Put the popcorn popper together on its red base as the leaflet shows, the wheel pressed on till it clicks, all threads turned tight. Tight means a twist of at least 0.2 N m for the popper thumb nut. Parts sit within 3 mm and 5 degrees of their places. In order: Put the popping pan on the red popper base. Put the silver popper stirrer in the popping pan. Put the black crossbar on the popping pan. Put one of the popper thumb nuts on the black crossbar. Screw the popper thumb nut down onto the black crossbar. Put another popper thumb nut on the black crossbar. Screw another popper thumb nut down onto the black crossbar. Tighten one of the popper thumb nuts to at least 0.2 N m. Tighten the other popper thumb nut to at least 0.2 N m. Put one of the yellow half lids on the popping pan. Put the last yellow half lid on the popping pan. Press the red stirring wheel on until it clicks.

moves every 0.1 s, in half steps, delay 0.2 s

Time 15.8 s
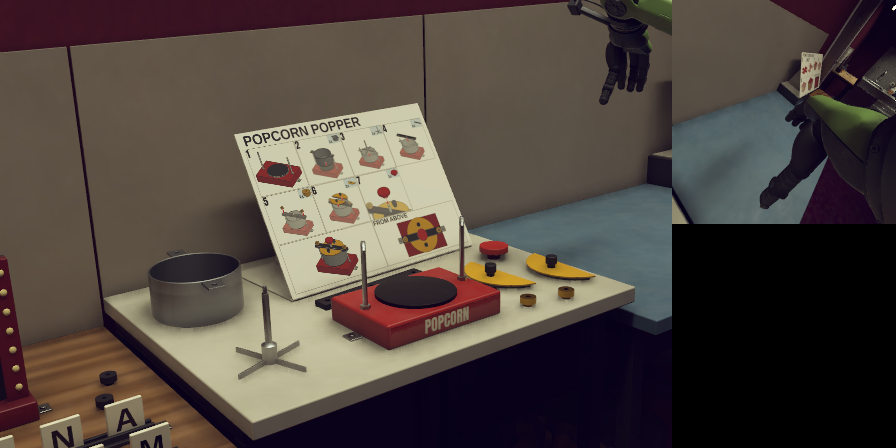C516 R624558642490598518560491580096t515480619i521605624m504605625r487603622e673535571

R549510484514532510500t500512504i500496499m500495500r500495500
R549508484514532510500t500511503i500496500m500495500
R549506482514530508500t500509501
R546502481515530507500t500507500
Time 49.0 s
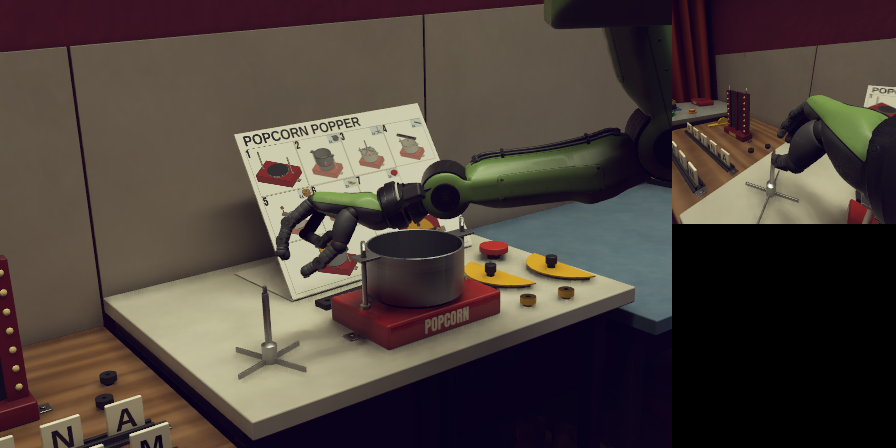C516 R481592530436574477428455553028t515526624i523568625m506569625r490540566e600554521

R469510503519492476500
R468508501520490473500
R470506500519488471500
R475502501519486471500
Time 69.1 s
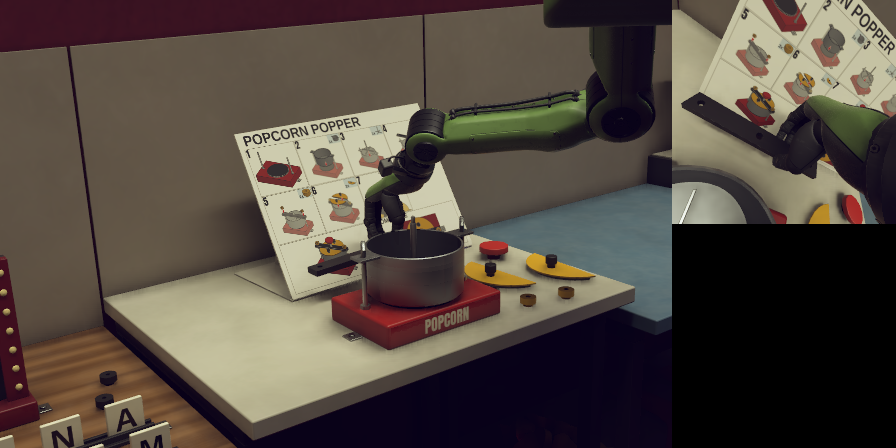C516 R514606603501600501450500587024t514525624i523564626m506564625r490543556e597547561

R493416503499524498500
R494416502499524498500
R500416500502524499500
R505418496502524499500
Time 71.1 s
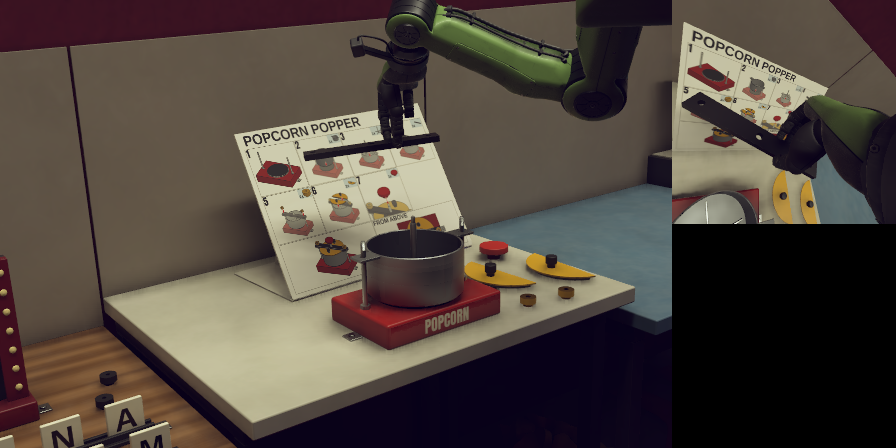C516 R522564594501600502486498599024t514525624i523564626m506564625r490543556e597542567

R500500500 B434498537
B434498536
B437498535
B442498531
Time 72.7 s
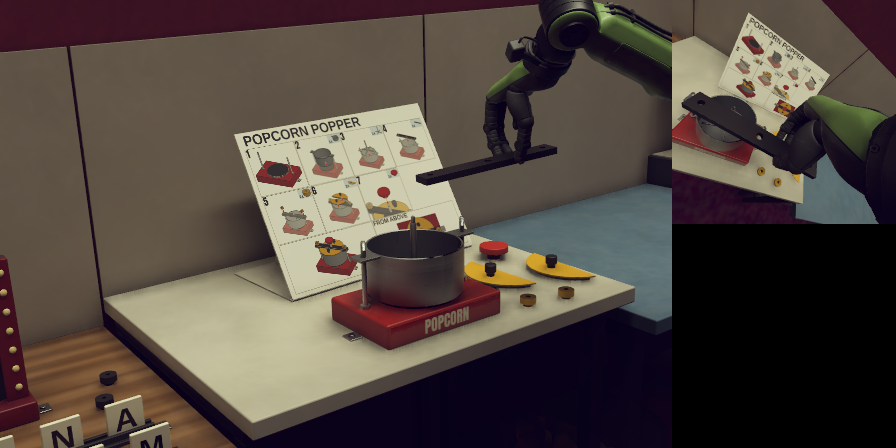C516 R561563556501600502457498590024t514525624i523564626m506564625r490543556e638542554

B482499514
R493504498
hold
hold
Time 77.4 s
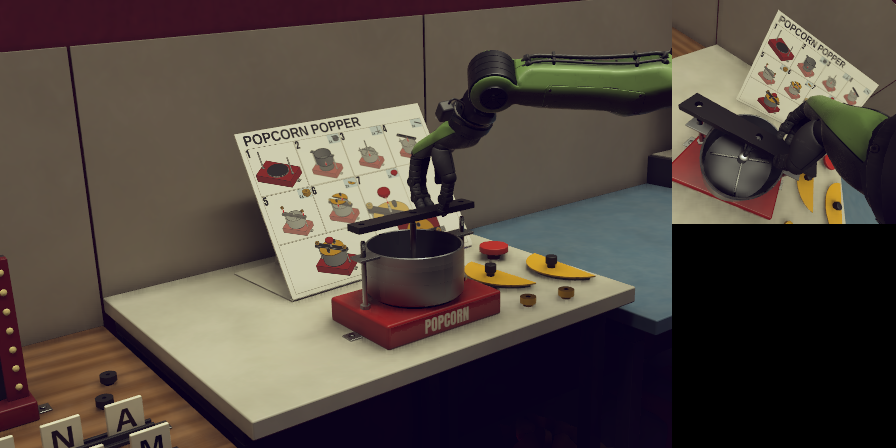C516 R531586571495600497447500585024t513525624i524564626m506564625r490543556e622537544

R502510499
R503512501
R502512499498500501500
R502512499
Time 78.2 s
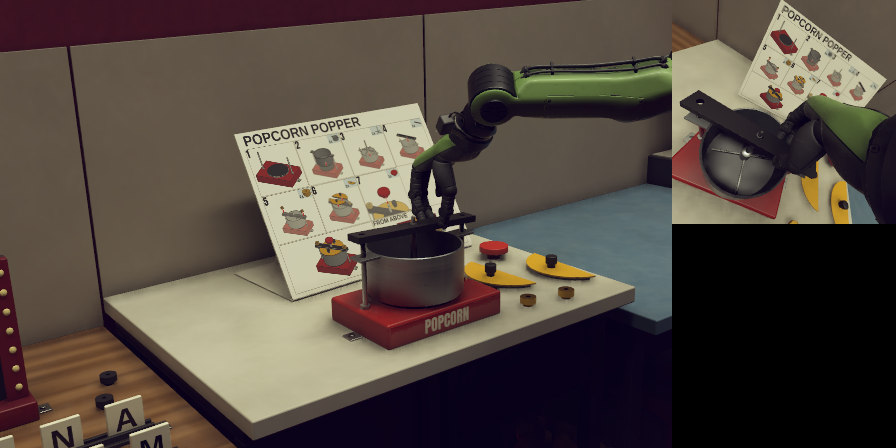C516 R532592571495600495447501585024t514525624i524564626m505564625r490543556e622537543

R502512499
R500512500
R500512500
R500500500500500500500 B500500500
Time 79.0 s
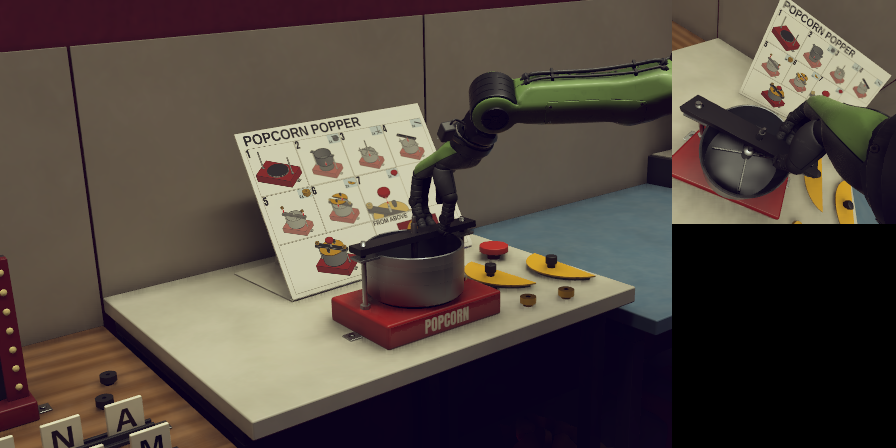C516 R532594571494600495447502585024t514525624i524563626m505564624r490543556e622537543

hold
hold
R499502498499502498500
R499506498
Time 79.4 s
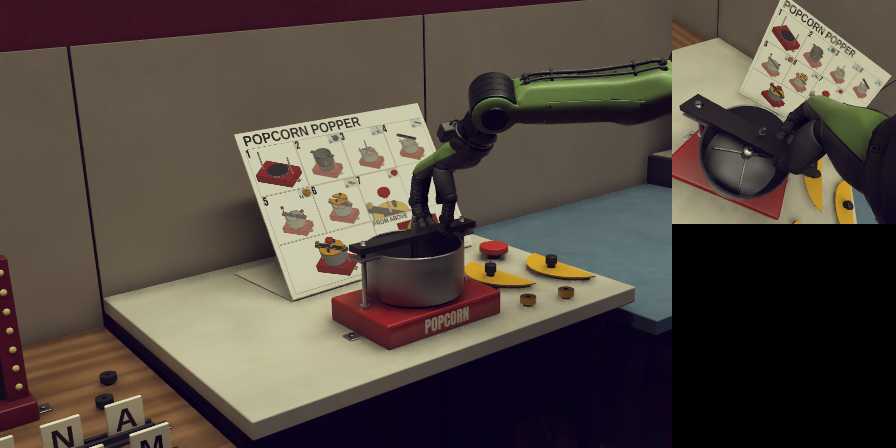C516 R532594571494600495447501585024t514525624i524563626m505564624r490543556e622537543

R499506498
R500506500
R500506500500500500500m500485494
R502508499
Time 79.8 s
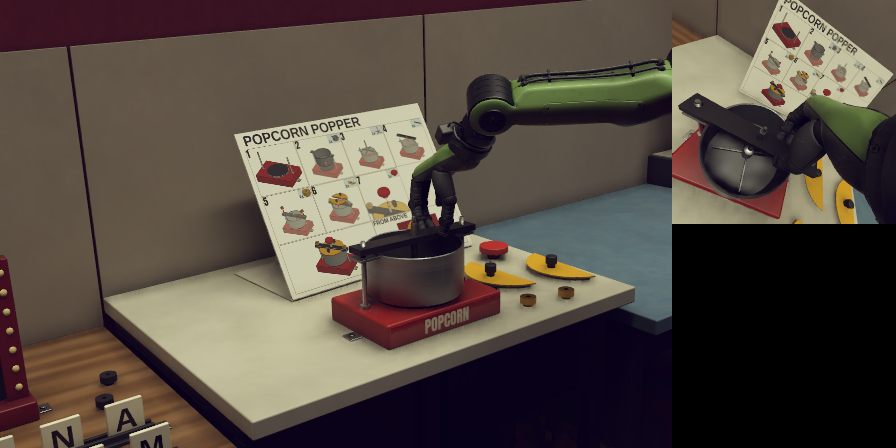C516 R532595571495600494447503585024t514525624i524563626m505564624r490543556e621537542

R500506500
R502508499
R500508500500500500500
hold
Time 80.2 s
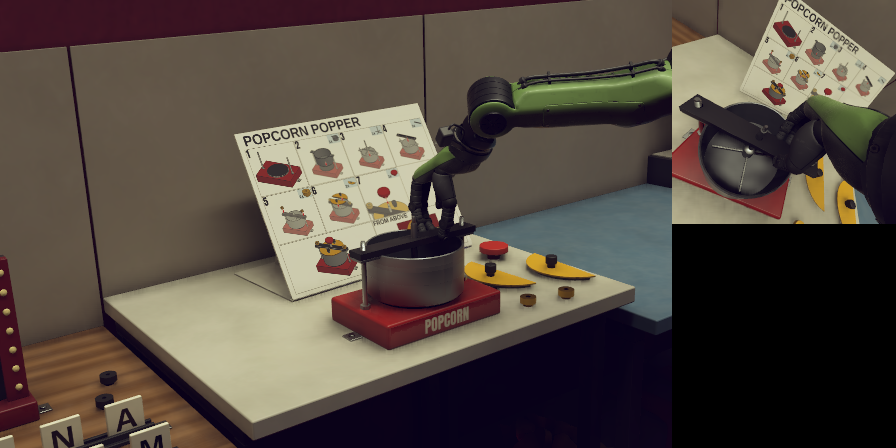C516 R532596571495600494447503585024t514525624i524563625m505564624r490543556e621537542

R502508499
R502506499
hold
R502504499
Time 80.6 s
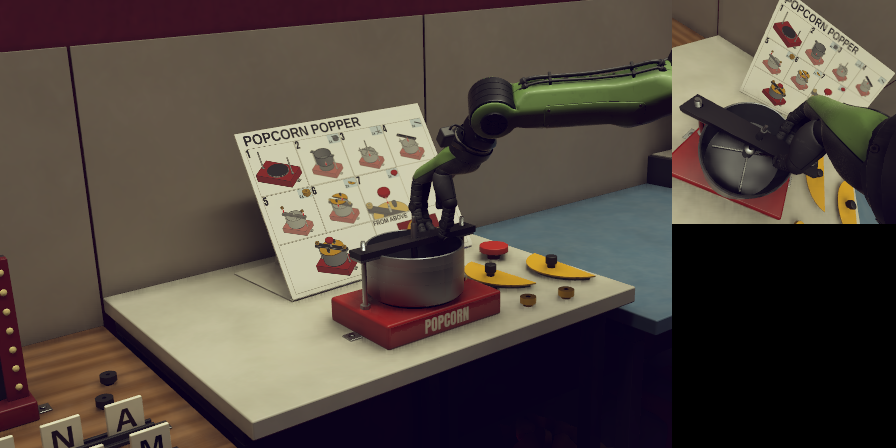C516 R532596571495600494447502585024t514525624i524563625m505564624r490543556e621537542

R501502497
R499504498
R499502498
R498500501
R498502501
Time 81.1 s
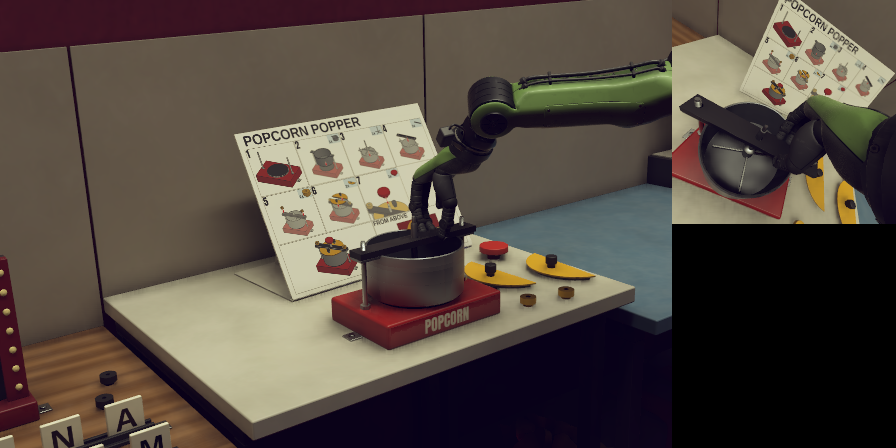C516 R532596571495600494447503585024t514524624i524563625m505564624r490543556e621537542

R498500501
hold
R501502502
R501504502
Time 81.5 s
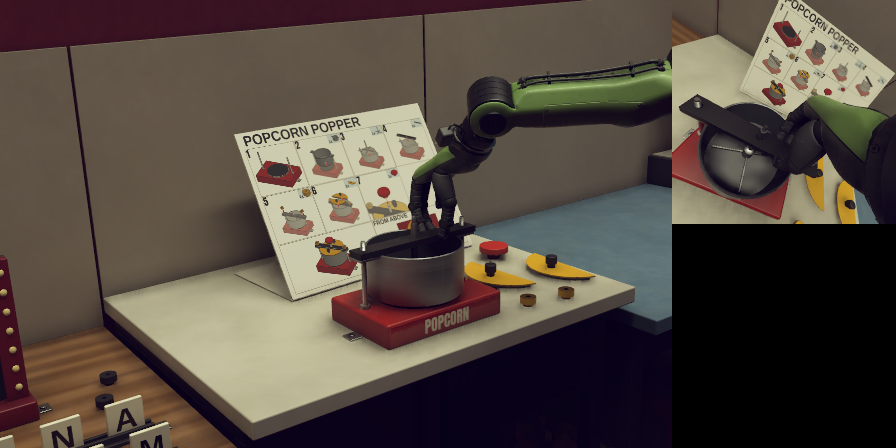C516 R532596572495600494447503585024t514525624i524563626m505564625r490543556e621537542

R501506502
hold
R500506500
R501506502
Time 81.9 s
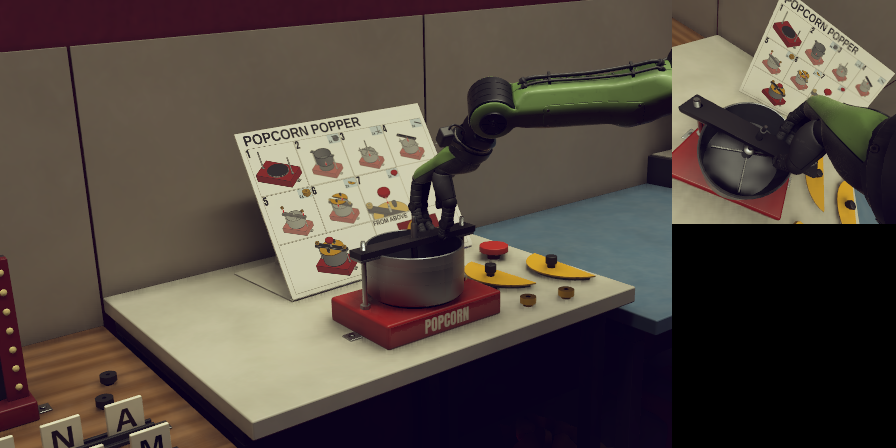C516 R532596572495600494447502585024t514524624i524563625m505564624r490543556e621537542

R504504500t506534487
R504504499
hold
R506500498
R505502496
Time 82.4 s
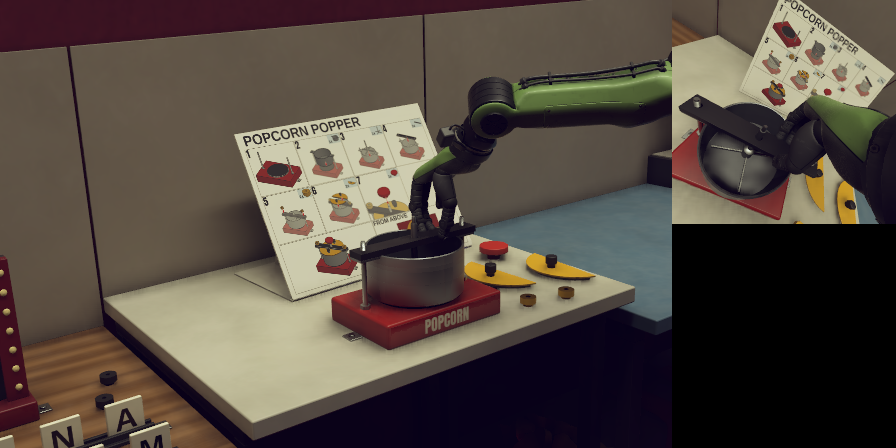C516 R532596572495600494447502585024t514524624i524563625m505564624r490543556e621537542

R503502497
R503500497i497481493m500485494
R501502497
R502504499
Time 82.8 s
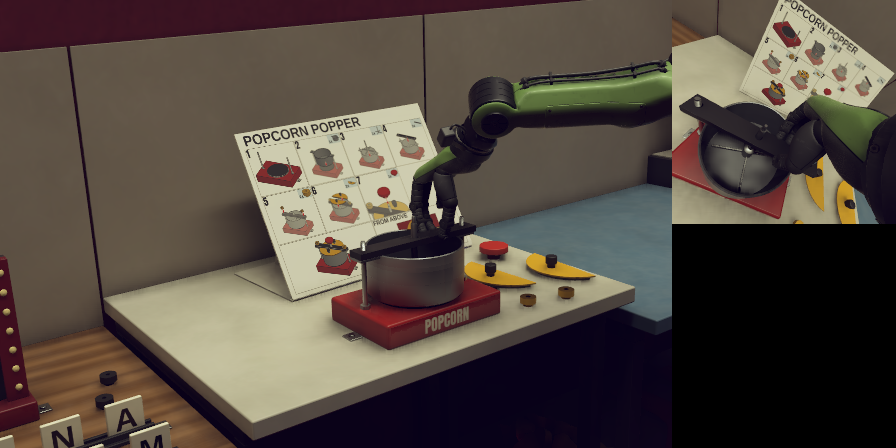C516 R532596571495600494447502585024t514525624i524563626m506564625r490543556e622538542

R502506499
hold
R501508497
hold
R499506496
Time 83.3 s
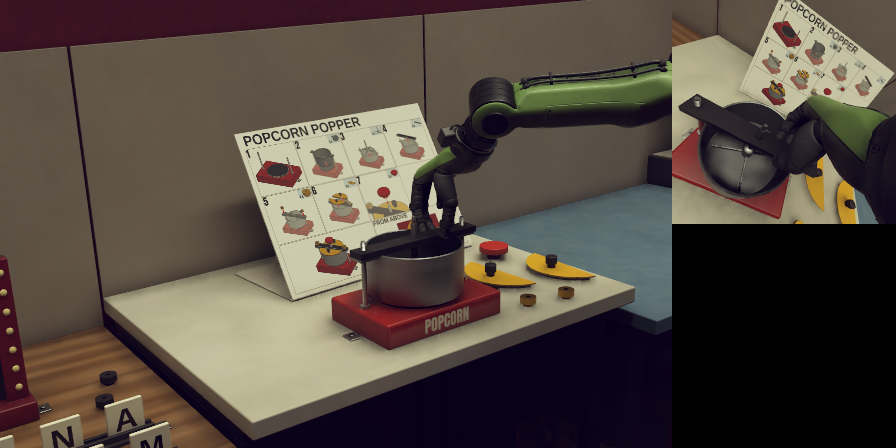C516 R532596571495600494447502585024t515525624i525563626m506564625r490543556e621538542

R496504495
R497504493498500501500
R496502495
R494502496
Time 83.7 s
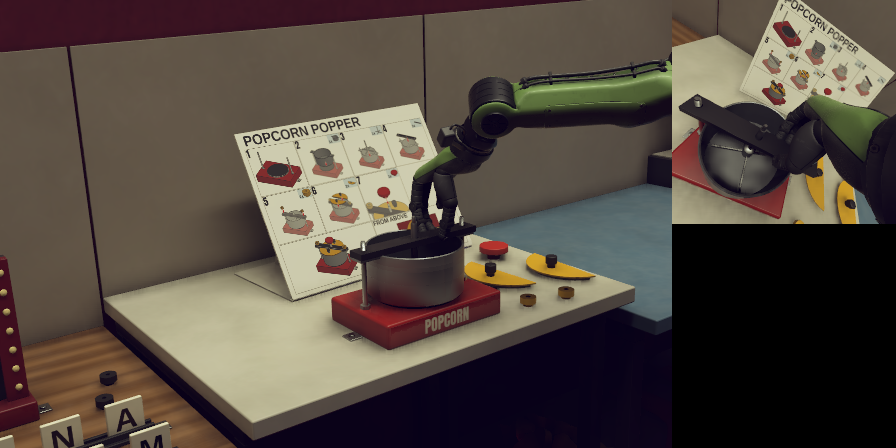C516 R532596571495600494447503585024t514525624i525563626m506564625r490543556e621538542

hold
R493500498
R494500500
R494502500
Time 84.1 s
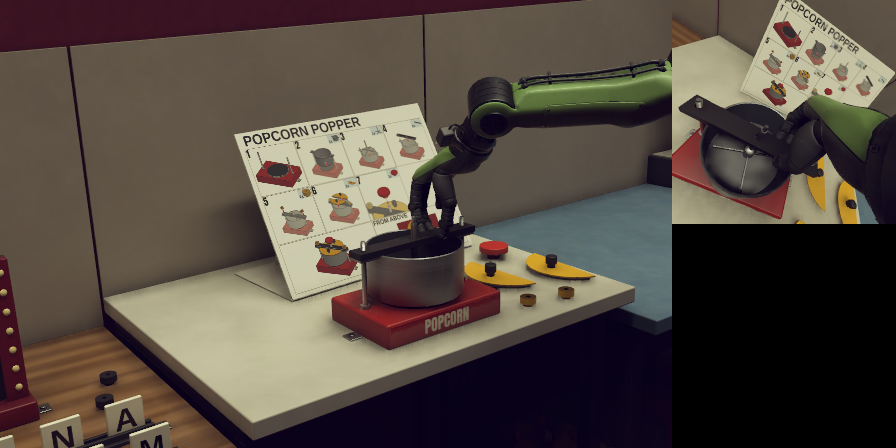C516 R532596571494600493447503585024t514525624i525563626m506564625r490543556e621537542

R495504498
R497506497
hold
R499508496
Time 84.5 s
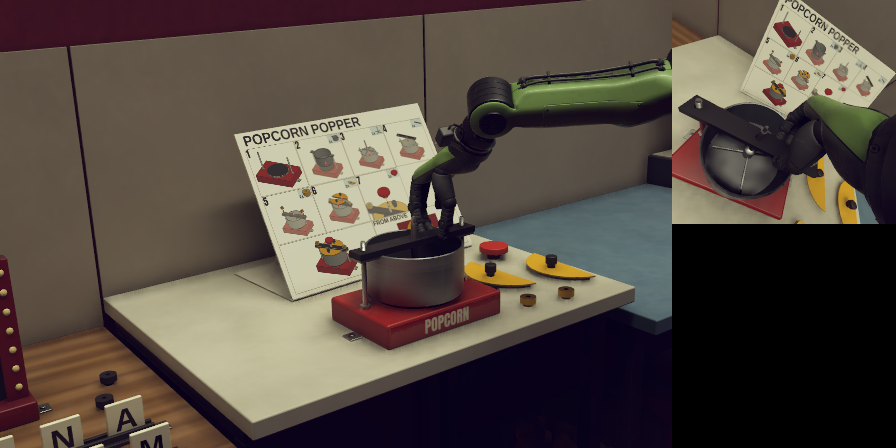C516 R531596571494600493447503585024t514524624i524563626m506563625r490543556e620537542

hold
hold
R499508498
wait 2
R497506499499500498500
R498504501t507534487i496481492m500486494
hold
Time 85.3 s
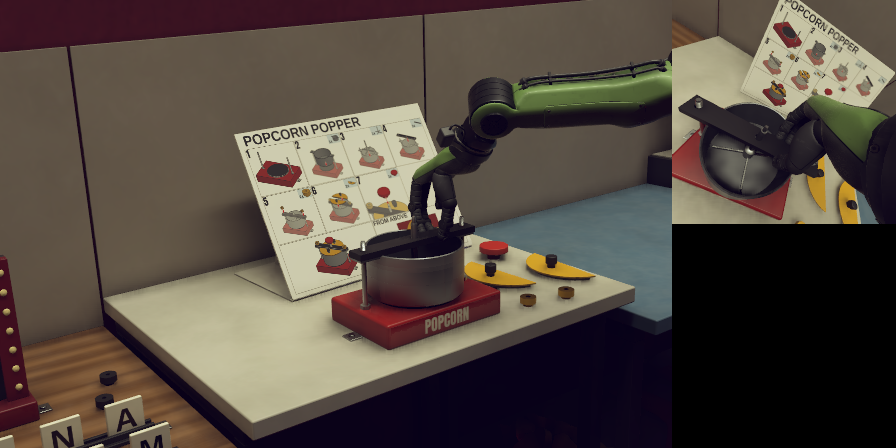C516 R532596571494600494447502585024t514524624i524563626m506563625r490543556e621537542

hold
R500506500
hold
R500508500i498482493m498487495
R499506503
R501504502
hold
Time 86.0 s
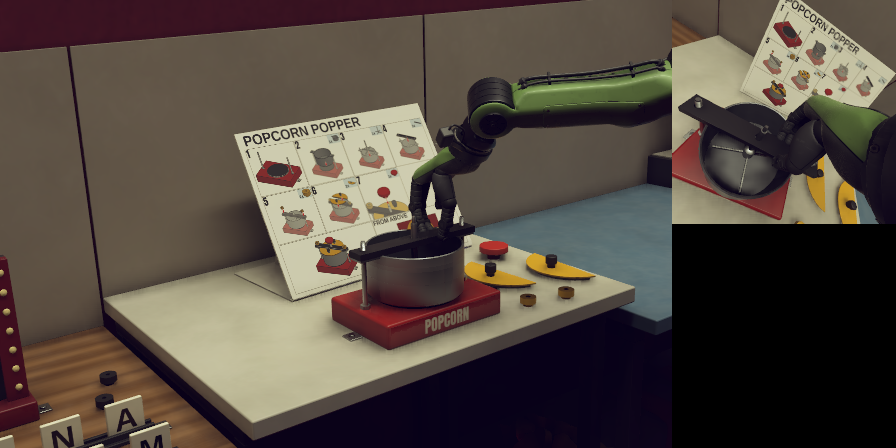C516 R531596571495600494447502585024t514524624i523562625m506563624r490543556e620537542

R501506502
hold
R503508501
hold
R504506505500502500500
R503504503
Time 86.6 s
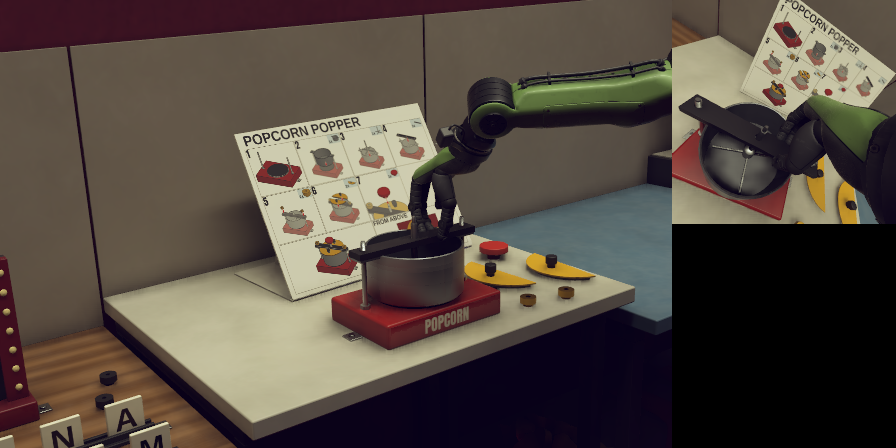C516 R531596571494600494447502584024t515524624i523562625m506563624r490543556e621537542

hold
R501506502
R503508501
hold
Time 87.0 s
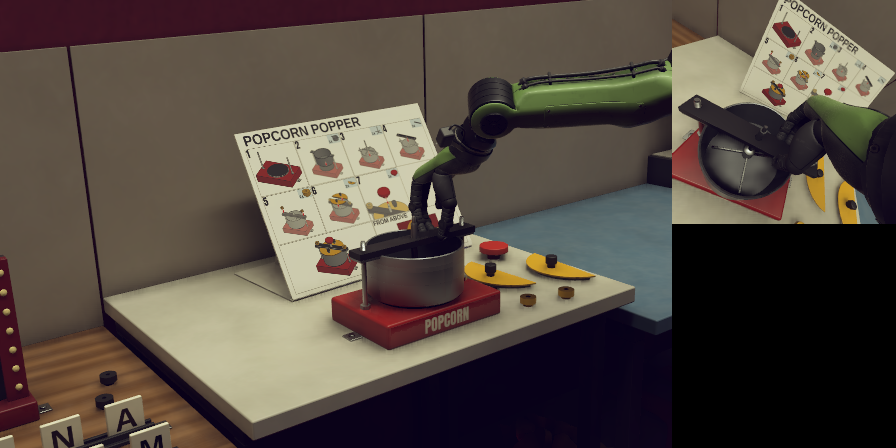C516 R532596572494600494447502585024t515524624i523562625m506563624r490543556e621537542

hold
R505506502
R506506504
R508504504
R509502501
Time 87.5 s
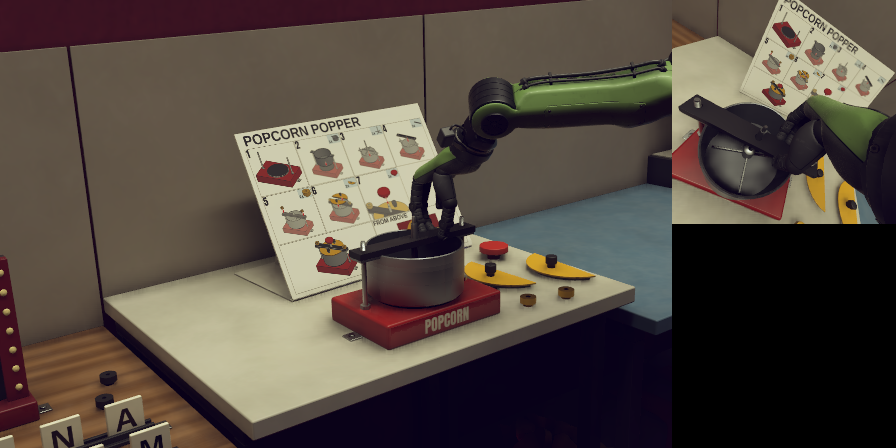C516 R532596572494600494447502585024t515524624i523562625m506563624r490543556e621538542

R507504502
R507502502
R508500499
R506502500
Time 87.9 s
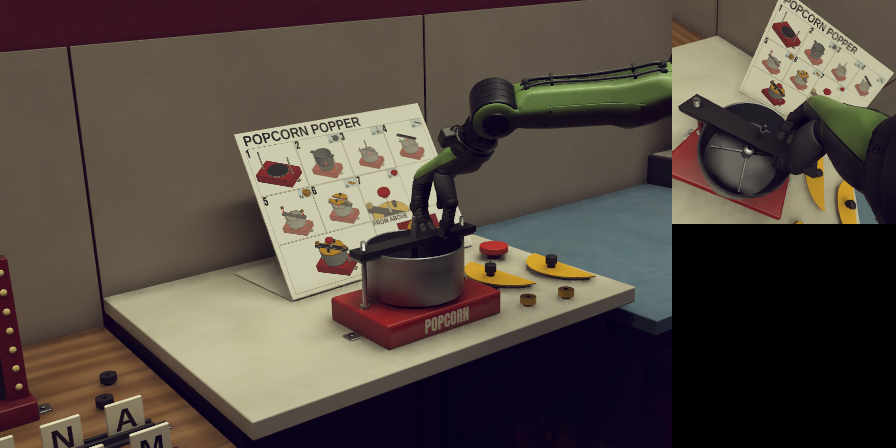C516 R532596572494600494447502585024t515524624i524563625m506563625r490543556e622538543

R504504499
R502506499
R502508499
hold
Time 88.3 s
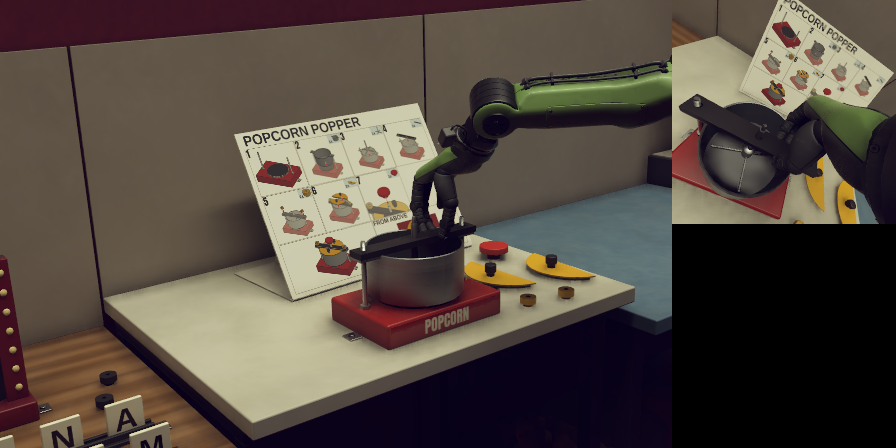C516 R532596571494600494447502585024t515525624i524563625m506564625r490543556e622538542

R506508500
R505506496t505534487
R505504496
R504506499
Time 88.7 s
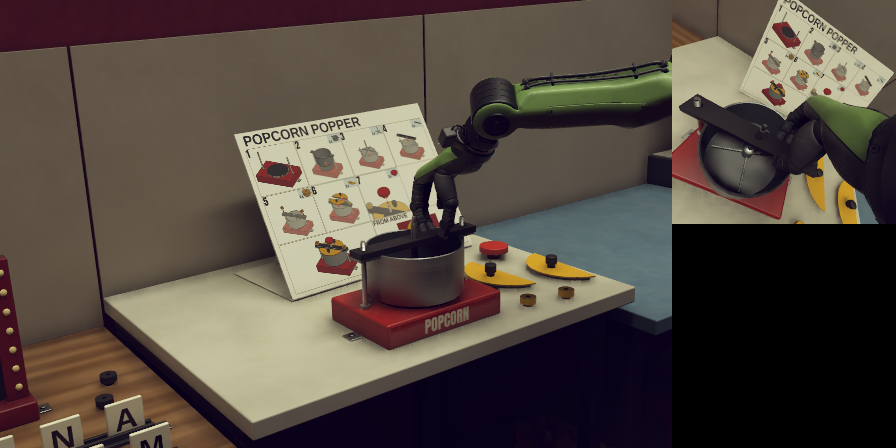C516 R532596571494600494447502585024t515525624i524563626m506564625r490543556e622538542

R504508500
R504508499499500498500
R502510499
hold
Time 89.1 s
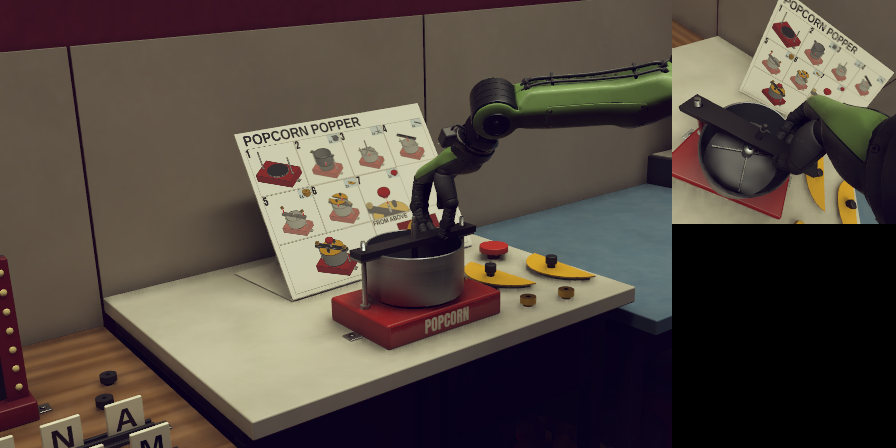C516 R532596571494600494447502585024t515525624i524563626m506564625r490543556e622538542

hold
R503508497
R502506495
R502504493
